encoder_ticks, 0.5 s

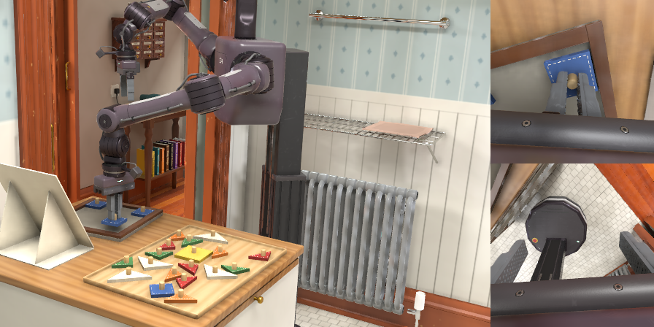R joints -41 142 60 114 -77 38 154, 423 -161 338, -4 3 -100, 10 -99 -4, 110. L joints 84 50 -104 88 -71 -3 72, 500 286 60, 0 0 -100, 83 56 0, 11. Torso joints 783. Base. Camera 631 2052 682, -27 -93 -25, -96 27 5
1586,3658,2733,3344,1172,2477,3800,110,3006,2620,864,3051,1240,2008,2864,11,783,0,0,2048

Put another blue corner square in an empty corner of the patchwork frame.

1585,3658,2733,3346,1173,2476,3801,110,2993,2607,834,3030,1281,2008,2856,0,784,0,0,2048
